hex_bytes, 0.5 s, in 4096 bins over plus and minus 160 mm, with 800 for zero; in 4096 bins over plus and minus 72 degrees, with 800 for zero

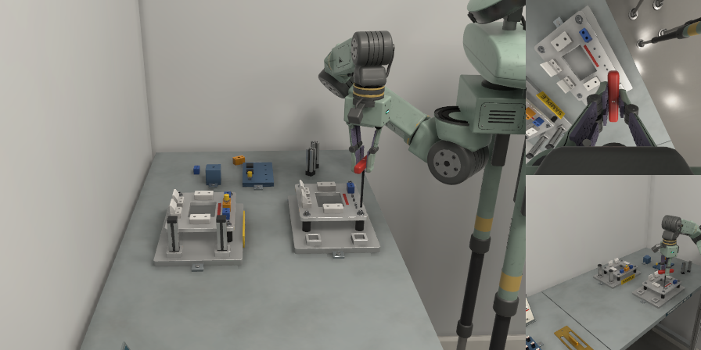R 213 492 1179, 0 100 0, 87 0 -49, 14. Base. Camera 669, 0 40 92, 100 1 0

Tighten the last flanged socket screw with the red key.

7FE7FE8048017FE1FFFFD800800800
